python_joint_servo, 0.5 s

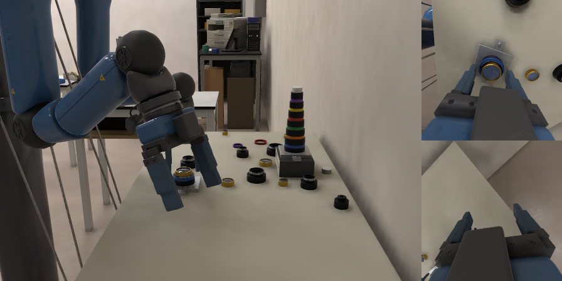R joints 30 -8 132 0 -100 0, 395 -399 207, 36 -21 -91, -50 -87 0, 94. L joints -28 -15 114 0 -100 126, 311 95 56, 0 0 -100, 99 15 0, 67. Torso joints 760. Base. Camera 468 -1015 480, -7 95 -30, 100 7 -1
right.servo_j([0.526, -0.135, 2.310, 0.001, -1.739, -0.004])
right.gripper.move(0.094)
left.servo_j([-0.480, -0.262, 1.997, 0.000, -1.739, 2.206])
left.gripper.move(0.067)
torso.move(0.760)
base.move(0.000, 0.000, 0.000)

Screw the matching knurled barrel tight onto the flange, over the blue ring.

right.servo_j([0.526, -0.134, 2.308, 0.001, -1.739, -0.004])
left.servo_j([-0.116, -0.232, 2.022, 0.000, -1.787, 1.991])
left.gripper.move(0.074)
